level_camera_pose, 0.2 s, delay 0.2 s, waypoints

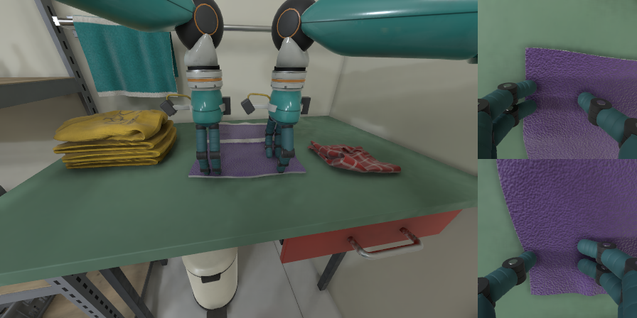R 87 183 320, 0 100 0, -5 0 100, 43, tips 0 -31 145, 12 29 146, -12 30 146. L -56 182 308, 1 100 -1, -3 1 100, 44, tips 0 31 146, 12 -30 147, -12 -30 146. Base. Head 0 30. Camera 1062, 0 50 87, 100 0 0
R522546330500600500495500600043t500500500i500500500m500500500 L486545327501600499497501600044t500500500i500500500m500500500 B500500500 E500500

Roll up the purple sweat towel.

R522547330500600501495499600045i500502500 L486546327501600499497501600045m500500501 B501500500
